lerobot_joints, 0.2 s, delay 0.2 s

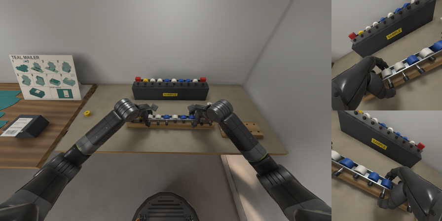R joints 32 30 -31 111 28 -82 44, 500 -151 69, 0 21 -98, 100 -1 0, 64, tips 15 7 124, 23 87 126, 6 86 125, -10 40 66, -21 39 59. L joints 40 28 -44 108 27 -81 53, 505 92 69, 0 -21 -98, -100 1 0, 63, tips 15 -8 124, 23 -86 125, 6 -86 126, -10 -40 66, -22 -39 60. Torso joints 295. Base. Head 0 45. Camera 92 0 585, 68 0 -73, 0 -100 0
{"right_j1.pos": 32.0, "right_j2.pos": 30.2, "right_j3.pos": -31.0, "right_j4.pos": 110.8, "right_j5.pos": 28.1, "right_j6.pos": -81.9, "right_j7.pos": 43.8, "right_grip.pos": 67, "right_thumb_x.pos": 15.3, "right_thumb_y.pos": 7.2, "right_thumb_z.pos": 124.4, "right_index_x.pos": 23.3, "right_index_y.pos": 86.8, "right_index_z.pos": 125.6, "right_middle_x.pos": 5.8, "right_middle_y.pos": 86.0, "right_middle_z.pos": 125.2, "right_ring_x.pos": -9.6, "right_ring_y.pos": 40.0, "right_ring_z.pos": 66.2, "right_little_x.pos": -21.3, "right_little_y.pos": 39.2, "right_little_z.pos": 59.2, "left_j1.pos": 40.0, "left_j2.pos": 27.7, "left_j3.pos": -43.7, "left_j4.pos": 108.1, "left_j5.pos": 26.6, "left_j6.pos": -81.0, "left_j7.pos": 52.6, "left_grip.pos": 66, "left_thumb_x.pos": 15.1, "left_thumb_y.pos": -7.7, "left_thumb_z.pos": 124.4, "left_index_x.pos": 23.2, "left_index_y.pos": -85.7, "left_index_z.pos": 125.2, "left_middle_x.pos": 5.9, "left_middle_y.pos": -85.6, "left_middle_z.pos": 125.7, "left_ring_x.pos": -9.7, "left_ring_y.pos": -39.7, "left_ring_z.pos": 65.6, "left_little_x.pos": -21.5, "left_little_y.pos": -39.0, "left_little_z.pos": 59.6, "t1.pos": 294.8, "forward.pos": 0.0, "left.pos": 0.0, "turn_left.pos": 0.0, "pan.pos": -0.1, "tilt.pos": 44.9}

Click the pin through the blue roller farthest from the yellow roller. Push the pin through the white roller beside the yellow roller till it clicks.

{"right_j1.pos": 32.4, "right_j2.pos": 29.8, "right_j3.pos": -31.2, "right_j4.pos": 110.3, "right_j5.pos": 27.7, "right_j6.pos": -81.7, "right_j7.pos": 43.9, "right_grip.pos": 57, "right_thumb_x.pos": 15.4, "right_thumb_y.pos": 13.7, "right_thumb_z.pos": 124.4, "right_index_x.pos": 23.3, "right_index_y.pos": 80.8, "right_index_z.pos": 125.6, "right_middle_x.pos": 5.8, "right_middle_y.pos": 85.3, "right_middle_z.pos": 125.3, "right_ring_x.pos": -9.8, "right_ring_y.pos": 39.8, "right_ring_z.pos": 65.7, "right_little_x.pos": -21.2, "right_little_y.pos": 39.2, "right_little_z.pos": 59.2, "left_j1.pos": 40.2, "left_j2.pos": 27.6, "left_j3.pos": -43.6, "left_j4.pos": 107.6, "left_j5.pos": 26.7, "left_j6.pos": -80.7, "left_j7.pos": 52.3, "left_grip.pos": 44, "left_thumb_x.pos": 15.3, "left_thumb_y.pos": -13.5, "left_thumb_z.pos": 124.4, "left_index_x.pos": 24.3, "left_index_y.pos": -83.8, "left_index_z.pos": 125.3, "left_middle_x.pos": 5.9, "left_middle_y.pos": -83.8, "left_middle_z.pos": 124.7, "left_ring_x.pos": -9.7, "left_ring_y.pos": -39.6, "left_ring_z.pos": 65.2, "left_little_x.pos": -21.0, "left_little_y.pos": -39.1, "left_little_z.pos": 59.0, "t1.pos": 294.8, "forward.pos": -0.1, "left.pos": 0.1, "turn_left.pos": 0.0, "pan.pos": -0.1, "tilt.pos": 44.9}
